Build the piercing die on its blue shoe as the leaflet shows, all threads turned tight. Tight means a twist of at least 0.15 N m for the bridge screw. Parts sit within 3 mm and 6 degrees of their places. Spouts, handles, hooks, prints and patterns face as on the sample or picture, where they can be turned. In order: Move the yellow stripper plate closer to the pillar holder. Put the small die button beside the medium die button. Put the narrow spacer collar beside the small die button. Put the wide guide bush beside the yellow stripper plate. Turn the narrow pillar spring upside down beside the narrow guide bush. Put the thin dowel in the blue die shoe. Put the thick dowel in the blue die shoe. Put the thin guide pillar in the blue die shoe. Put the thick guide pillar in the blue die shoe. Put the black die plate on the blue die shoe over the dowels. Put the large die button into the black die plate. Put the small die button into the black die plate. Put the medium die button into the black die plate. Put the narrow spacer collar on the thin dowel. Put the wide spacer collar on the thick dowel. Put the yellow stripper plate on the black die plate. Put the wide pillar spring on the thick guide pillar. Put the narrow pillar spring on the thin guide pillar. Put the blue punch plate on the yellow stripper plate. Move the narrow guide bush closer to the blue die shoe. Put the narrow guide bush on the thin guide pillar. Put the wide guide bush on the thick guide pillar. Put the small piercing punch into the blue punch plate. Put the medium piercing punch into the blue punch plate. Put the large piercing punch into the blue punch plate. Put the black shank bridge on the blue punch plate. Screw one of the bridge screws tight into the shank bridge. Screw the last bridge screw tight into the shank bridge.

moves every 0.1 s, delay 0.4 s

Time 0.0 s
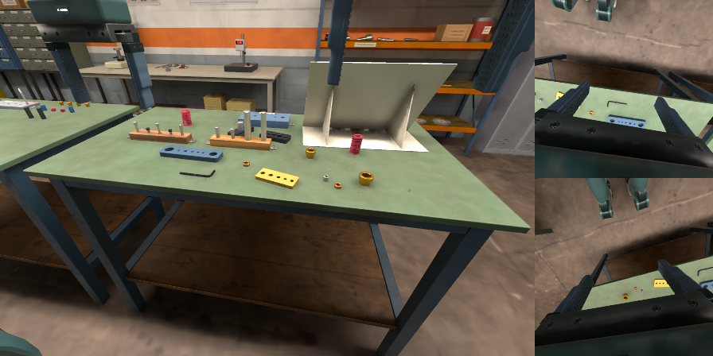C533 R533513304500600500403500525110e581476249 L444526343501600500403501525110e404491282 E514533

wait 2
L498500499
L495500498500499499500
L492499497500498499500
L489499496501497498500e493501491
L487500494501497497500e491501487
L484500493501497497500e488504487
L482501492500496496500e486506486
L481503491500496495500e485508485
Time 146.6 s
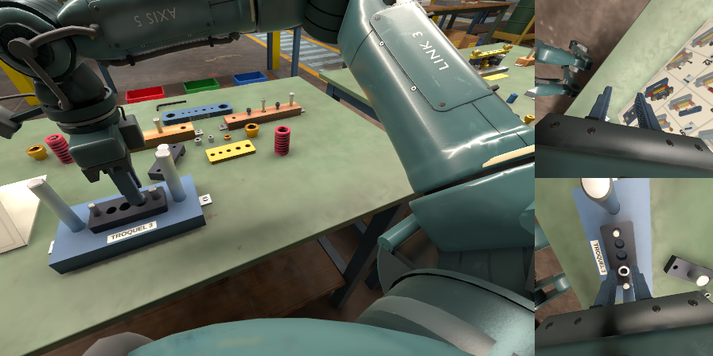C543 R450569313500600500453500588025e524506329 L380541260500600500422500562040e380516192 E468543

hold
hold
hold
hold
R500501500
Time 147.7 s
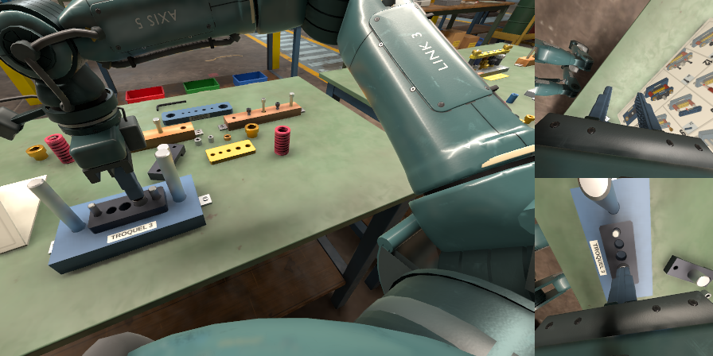C543 R450570313500600500453500588000e524506329 L380541260500600500422500562040e380516192 E468543

R502517500
R502521501
R502522501
R502522501
R502523501
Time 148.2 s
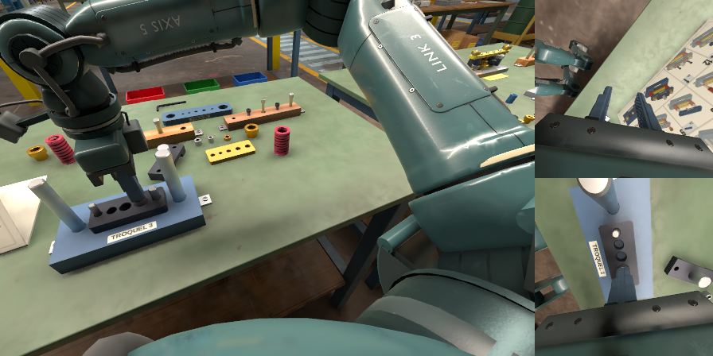C543 R450572313499600501453499588000e524507330 L379541260500600500422500562040e379516192 E468543

R502522501
hold
hold
R501498500
R500472501e502486493
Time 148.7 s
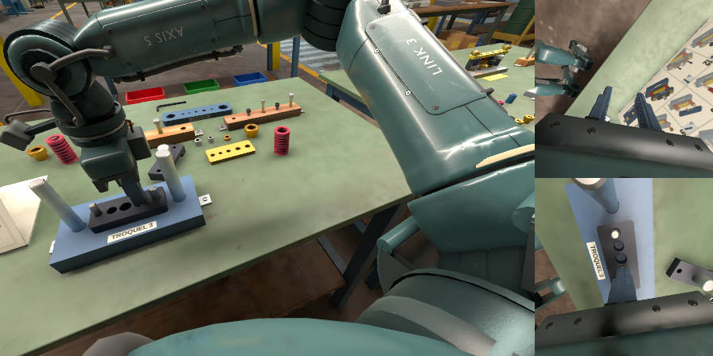C543 R450574314499600501453499588000e523508331 L379541260500600500422500562040e379517192 E468543

R499447502e506477489
R502441506500500501529e507478490
R507460526
R512481547500501500500
R515501557500502499500
R516515558500502499500
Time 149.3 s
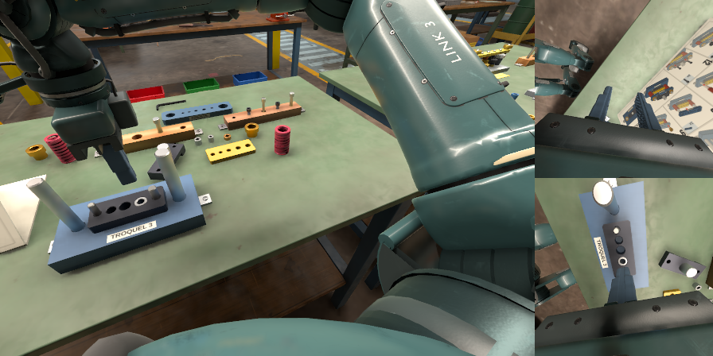C543 R451556315500600500453500588000e525501327 L380540260500600500422500562040e380516192 E468543

R515523558500502500500
R515525558500502500500
R515527557500502500500
R514529554501502500500
R513530548501502500500
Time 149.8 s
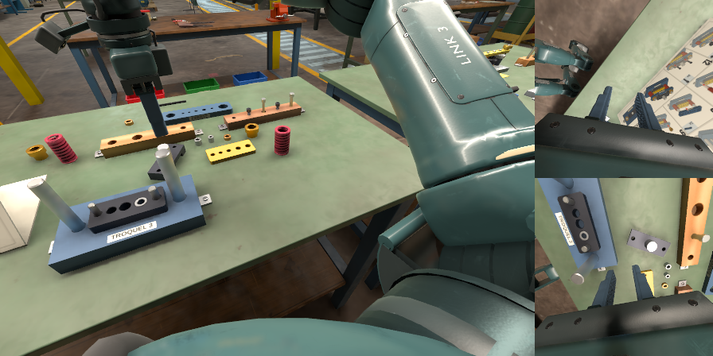C543 R459558347500600500456500590029e533507333 L380540260500600500422500562040e380516192 E468543

R510529539500502500500
R506527526
R502523513e497508501
R501513505e499502500
R500503501501500500500e501500500
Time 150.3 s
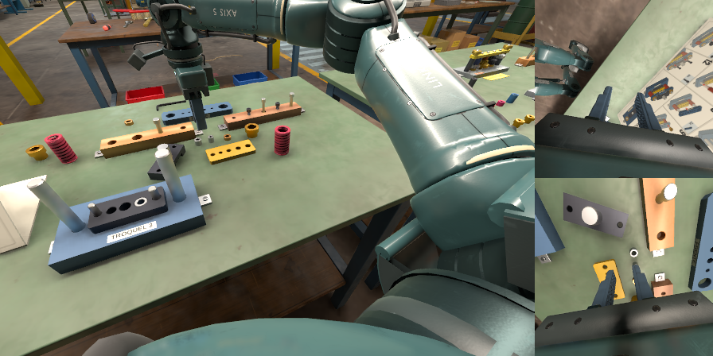C543 R466572371500600499459501591029e533519338 L380541260500600500422500562040e380516192 E468543

hold
hold
R500504499
R501508498
R501511499
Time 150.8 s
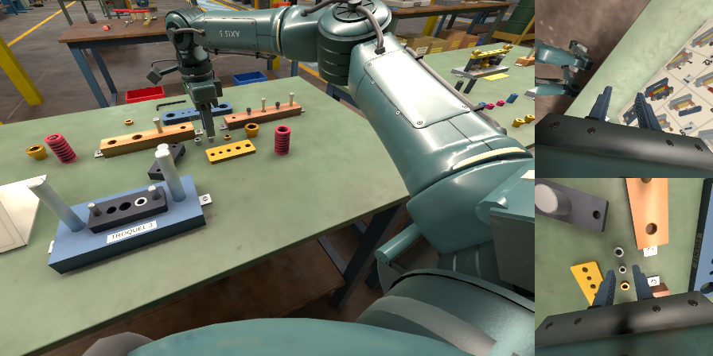C543 R466578375500600500459500591029e532521338 L380540260500600500422500562040e380516192 E468543

R501511500500500500477
R500508500
R500503500
hold
hold
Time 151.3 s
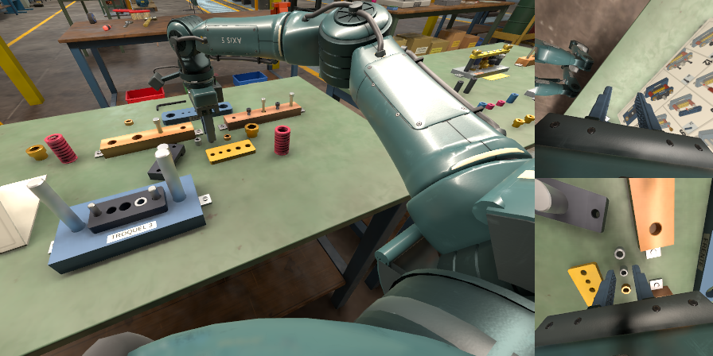C543 R467582375500600500459500591028e533523339 L380540260500600500422500562040e380516192 E468543

hold
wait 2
R499487497
R496474490500501500500
R489471473500502500500
R482475456500503500500
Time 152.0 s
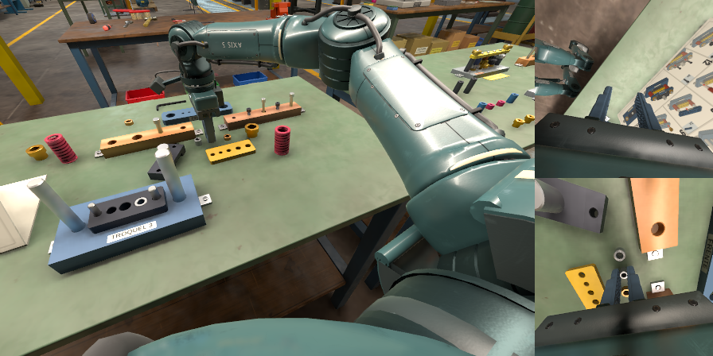C543 R467583375500600500459500591012e533523339 L380541260500600500422500562040e380516192 E468543

R478480446500505500500
R476486442500506500500
R476490441500505500500e486484489
R476492440499505500500e482484487
R476493440499506500500
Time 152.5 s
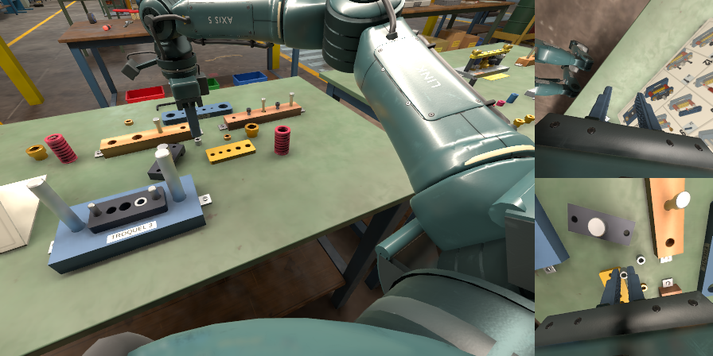C543 R458569354500600501465499594012e532514336 L380541260500600500422500562040e380516192 E468543

R476495441500506500500
R478498446500505500500
R481502453500505501500
R486509468
R493514483499502500500
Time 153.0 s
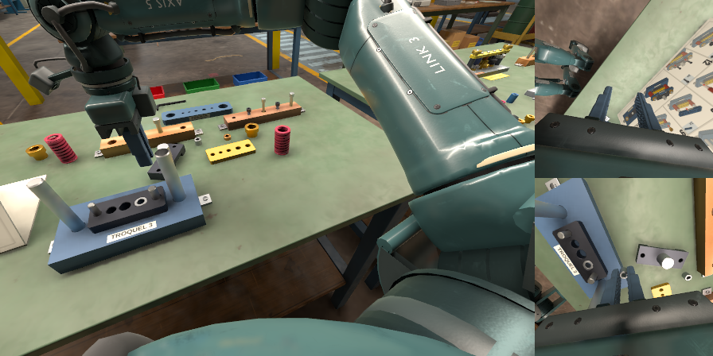C543 R447566324501600500474500597012e522506329 L380540260500600500422500562040e380516192 E468543

R497511493499501500500
hold
hold
hold
R500502501
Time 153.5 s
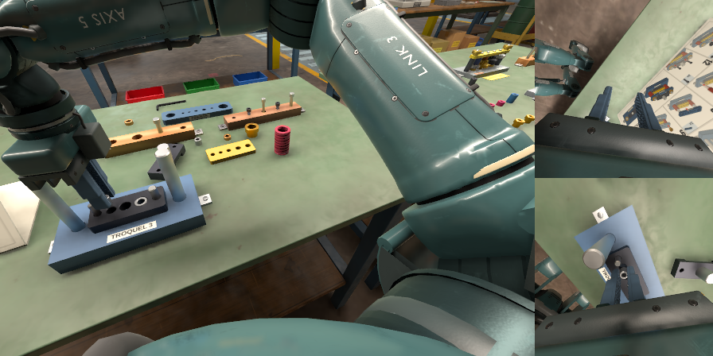C543 R440570308500600500480500598012e514506325 L380540260500600500422500562040e380516192 E468543

R500504501
R500505501
R500505500500499500500
R500505500500492500500
R500505500500485500500
R501506500500482500500
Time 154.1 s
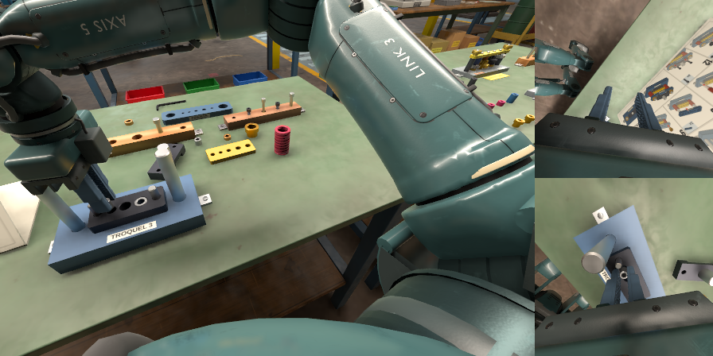C543 R440571309500600500479500598012e514507325 L380540260500600500422500562040e380516192 E468543

R501509501500482500500
R501511501500482499500e499505502
R500511501500482499500
R500510501500489499500
R501510501
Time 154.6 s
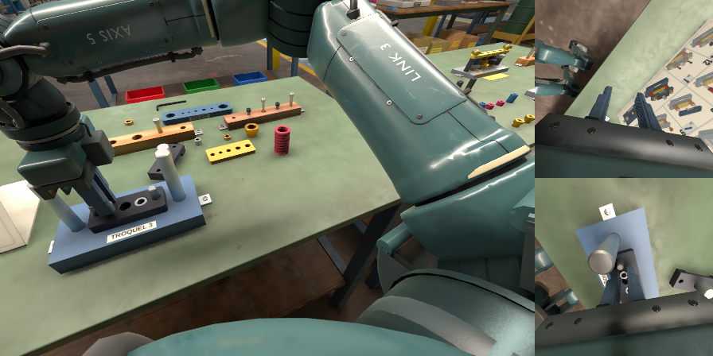C543 R440572309499600500459500591012e514509326 L380540260500600500422500562040e380516192 E468543

hold
hold
R500505501500499500510
R500501501500499499507
R500498500
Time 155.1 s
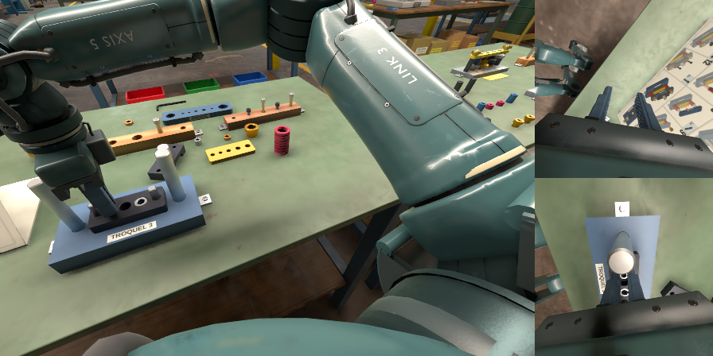C543 R440573309500600500442500581012e513510327 L380541260500600500422500562040e379516192 E468543

hold
R500499500
hold
hold
hold
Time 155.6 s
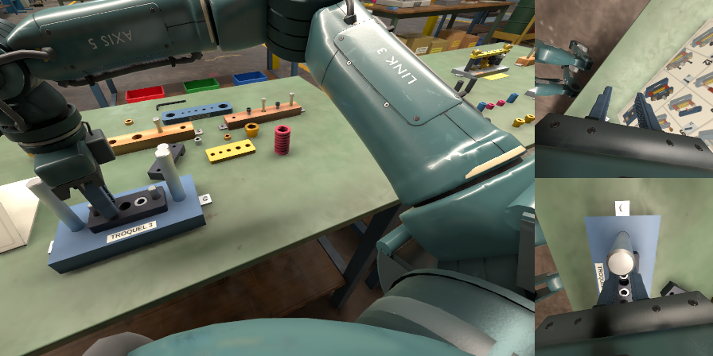C543 R440573308500600500441500581019e513510326 L380540260500600500422500562040e380516192 E468543

R500495500
R500490500
R500491500
R500495500
hold
R500499500
R500500500500500500481
